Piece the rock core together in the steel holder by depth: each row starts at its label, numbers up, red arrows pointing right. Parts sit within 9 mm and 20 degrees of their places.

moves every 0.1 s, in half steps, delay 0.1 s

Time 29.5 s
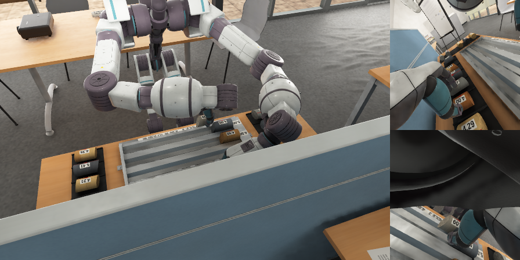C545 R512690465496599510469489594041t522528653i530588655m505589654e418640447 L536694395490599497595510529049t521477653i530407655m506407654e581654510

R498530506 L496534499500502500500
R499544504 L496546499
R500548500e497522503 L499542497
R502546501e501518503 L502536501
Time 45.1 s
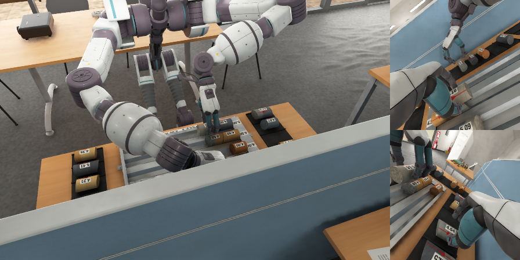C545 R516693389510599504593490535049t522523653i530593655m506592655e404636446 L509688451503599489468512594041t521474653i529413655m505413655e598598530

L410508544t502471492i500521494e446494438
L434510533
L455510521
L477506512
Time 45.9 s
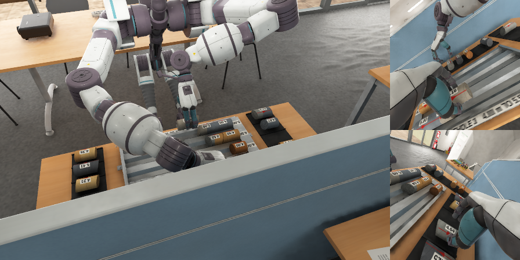C545 R517693389510599504593490535049t522523653i530593655m506592655e404636446 L493691459503599490469510594041t521474653i530413655m505413655e588599518

R500518500500502500500 L501512496500502500500
R501538498 L502526494500504500500
R503548499500502500500 L504542495500504500500e497526491
R502546501 L503548497e494528487
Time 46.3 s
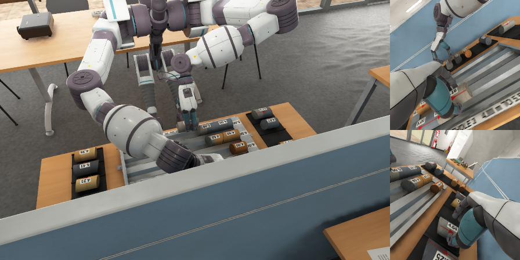C545 R517699389510599504594490533049t522523653i530593655m506592655e404639447 L494696458503599490470510595041t521474653i530413655m505413655e588602518

R500534500e499510502 L502546501e495528488
R497526501e500516500 L503540503e498528493
R500510500 L504522501e503516499
R499504502e500508500 L506512502e502510501
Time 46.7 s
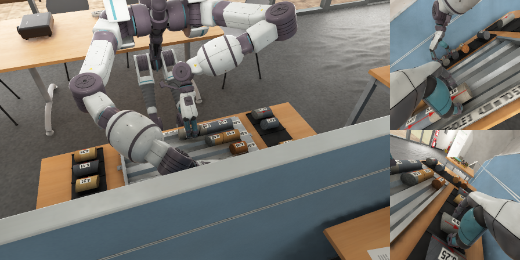C545 R517705389510599503594490533049t522523653i530593655m506592655e405642447 L494704458503599490471510595041t521474653i530413655m505413655e588608516

Re500498500 L505508504e502506501
R500498500 L503502503
hold
hold
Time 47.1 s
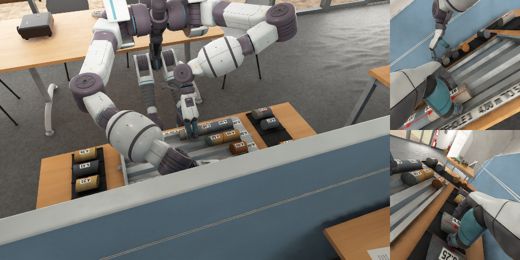C545 R517705389510599503594490533049t522523653i530593655m506592655e405642447 L495706458503599490471510595041t521474653i530413655m505413655e589608516

hold
hold
R500502500t500501500i500497499m500498500 L500502500t501478495i500516496m501508497
R500504500t500504500i500493499m500495500 Lt500492499i500505499m500503499
Ri500494500 Lt500501500i500499500m500499500
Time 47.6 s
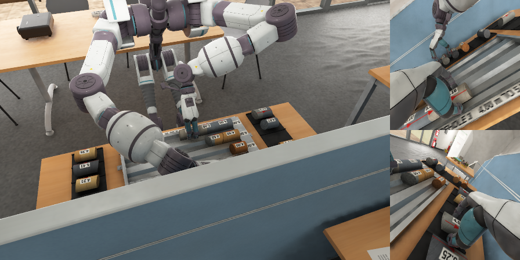C545 R517706389510599503594490533046t522524653i530590654m506591655e405642447 L495706458503599490471510595041t521474653i530413655m506412654e589608516

Rt500504500i500501500m500499500
Rt500510499i500495499m500497499 Lt500501500i500499500m500499500
Rt501521496i500487497m500494498 L500500500m500499500
Rt502530492i500480495m500489496 L500492500t500503500i500497500m500497500
R500498500 L500480500t500503500i500497500m500496500
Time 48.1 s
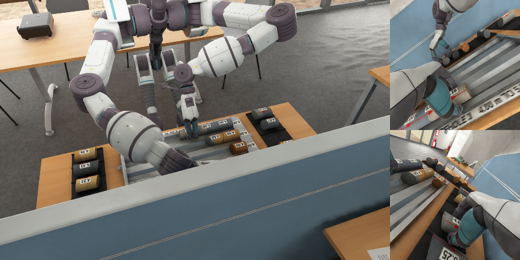C545 R517706389510599503594490533042t522527653i530589654m506590655e405642447 L495705458503599490471510595045t521476653i530411655m506410655e589608516

R500488500t502530492i500479495m500488497 L500464500t500503500m500498500
R500474500 L504452499t500501500m500499500e505464516
R500452500i499480495 L523448493t500498500e515462530
R499436504500502500500 L547450484e533470548
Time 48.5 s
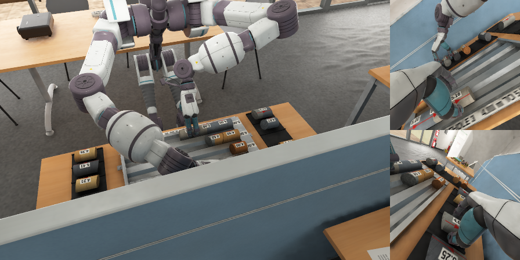C545 R517703389510599503594490533041t521527653i530588655m506589655e404640447 L496697458503599490471510595051t521479653i530408655m506408655e591602520

R499422516500514500500 L583464472e554480572
R495428536500530500500 L608482466e563498584
R487450553500544500500 L609490464e558506580
R484474562498552499500 L595494468e547508568
